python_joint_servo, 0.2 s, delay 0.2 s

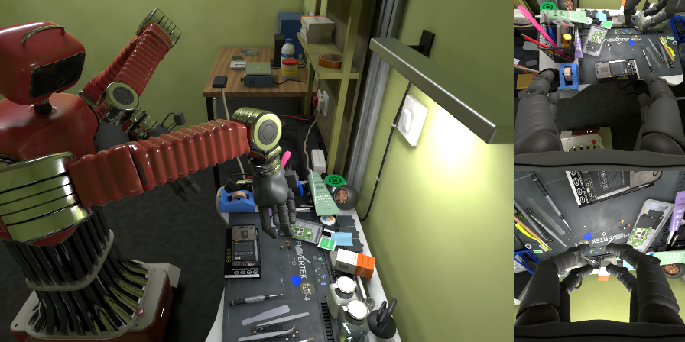R joints 140 31 -117 77 -74 78 141, 708 -233 139, 25 -6 -97, 19 98 -1, 22, tips 18 -20 146, 18 18 146, -18 18 146, -18 -18 146. L joints 149 4 -99 113 -98 77 17, 508 -103 185, 68 -10 -73, -10 -99 4, 126, tips 18 74 147, 18 -74 147, -18 -74 147, -18 74 147. Torso joints 171. Camera 652 -708 618, 0 82 -57, 100 0 0
right.servo_j([2.442, 0.546, -2.048, 1.352, -1.290, 1.367, 2.462])
right.gripper.move(0.022)
right.move_thumb(0.018, -0.020, 0.146)
right.move_index(0.018, 0.018, 0.146)
right.move_middle(-0.018, 0.018, 0.146)
right.move_ring(-0.018, -0.018, 0.146)
left.servo_j([2.602, 0.071, -1.727, 1.965, -1.703, 1.342, 0.294])
left.gripper.move(0.126)
left.move_thumb(0.018, 0.074, 0.147)
left.move_index(0.018, -0.074, 0.147)
left.move_middle(-0.018, -0.074, 0.147)
left.move_ring(-0.018, 0.074, 0.147)
torso.move(0.171)

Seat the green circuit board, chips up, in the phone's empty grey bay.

right.servo_j([2.356, 0.432, -2.055, 1.256, -1.343, 1.273, 2.539])
right.gripper.move(0.026)
right.move_thumb(0.018, -0.021, 0.147)
right.move_index(0.018, 0.021, 0.147)
right.move_middle(-0.018, 0.021, 0.147)
right.move_ring(-0.018, -0.021, 0.147)
left.servo_j([2.524, -0.114, -1.865, 1.912, -1.998, 1.313, 0.494])
